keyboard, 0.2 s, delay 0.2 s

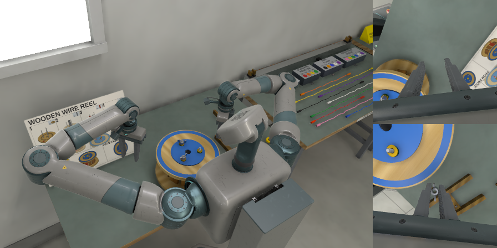R 242 1082 1064, 0 100 1, 23 -1 97, 18. L -153 1046 872, 0 100 0, -95 0 31, 48. Base. Camera 2115, 5 69 72, 100 -8 0

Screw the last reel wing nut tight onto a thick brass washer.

R> a29 r5 s27 q7 x10
